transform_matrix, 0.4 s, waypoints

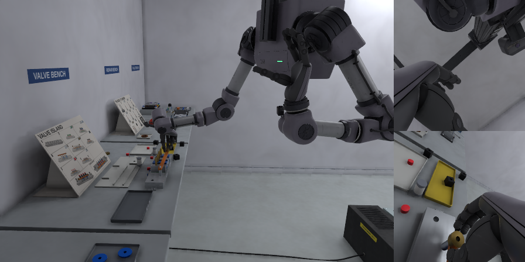R 396 -498 86, 0 0 -100, -58 -81 0, 34, tips 14 22 124, 23 71 125, 5 71 126, -12 41 60, -27 39 54. L 244 277 573, 76 -17 62, 61 -13 -78, 96, tips 15 12 123, 26 -105 124, 5 -106 125, -16 -106 122, -40 -102 103. Base. Camera 635 947 545, -26 -93 -24, -96 27 1
right matrix: 0.813 -0.582 -0.004 0.396 -0.582 -0.813 0.001 -0.498 -0.004 0.001 -1.000 0.086; gripper: 0.034; thumb: 0.014 0.022 0.124; index: 0.023 0.071 0.125; middle: 0.005 0.071 0.126; ring: -0.012 0.041 0.060; little: -0.027 0.039 0.054
left matrix: -0.220 0.608 0.763 0.244 -0.976 -0.133 -0.174 0.277 -0.004 -0.782 0.623 0.573; gripper: 0.096; thumb: 0.015 0.012 0.123; index: 0.026 -0.105 0.124; middle: 0.005 -0.106 0.125; ring: -0.016 -0.106 0.122; little: -0.040 -0.102 0.103
base: 0.000 0.000 0.000

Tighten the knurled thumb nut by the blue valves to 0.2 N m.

right matrix: 0.973 0.233 -0.002 0.396 0.233 -0.973 -0.005 -0.497 -0.003 0.005 -1.000 0.087; gripper: 0.035; thumb: 0.014 0.021 0.124; index: 0.023 0.072 0.125; ring: -0.012 0.040 0.065; little: -0.027 0.037 0.058
left matrix: -0.219 0.601 0.768 0.244 -0.976 -0.132 -0.175 0.277 -0.004 -0.788 0.616 0.573
